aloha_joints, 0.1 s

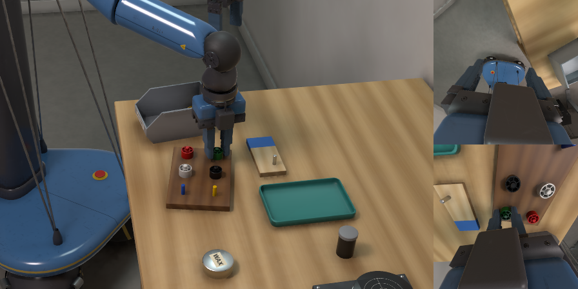R joints 2 45 36 0 -80 42, 669 -239 35, 0 0 -100, -70 -72 0, 24. L joints -17 20 96 0 -113 17, 530 74 132, 5 -2 -100, 0 -100 2, 94. Torso joints 715. Camera 1172 -1301 902, -35 73 -59, 89 45 4
[-0.304, 0.344, 1.678, 0.003, -1.965, 0.305, 1.00, 0.041, 0.782, 0.623, 0.004, -1.405, 0.728, 0.26, 0.715]

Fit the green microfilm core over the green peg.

[-0.305, 0.344, 1.677, 0.003, -1.965, 0.305, 1.00, 0.041, 0.785, 0.611, 0.004, -1.395, 0.728, 0.20, 0.715]
